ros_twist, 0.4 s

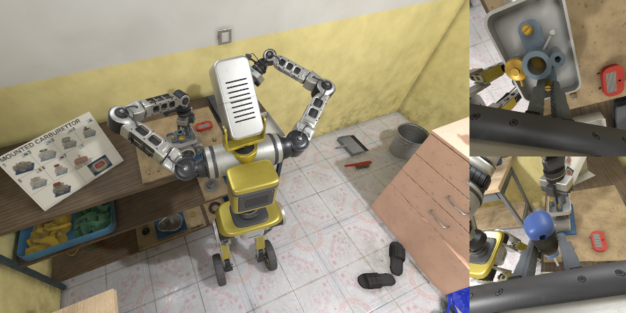R 415 -86 353, -23 80 -55, 96 27 -1, 32. L 390 186 175, 0 0 -100, 91 -42 -1, 11. Base. Camera -554 189 1057, 63 -16 -76, -27 -96 -1

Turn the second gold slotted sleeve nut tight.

right_twist: {linear: {x: 0.000, y: 0.000, z: 0.000}, angular: {x: 0.00, y: 0.00, z: 0.00}}
right_gripper: {position: 0.023}
left_twist: {linear: {x: -0.002, y: 0.001, z: 0.000}, angular: {x: 0.00, y: 0.00, z: -2.24}}
left_gripper: {position: 0.000}
cmd_vel: {linear: {x: 0.000, y: 0.000}, angular: {z: 0.000}}
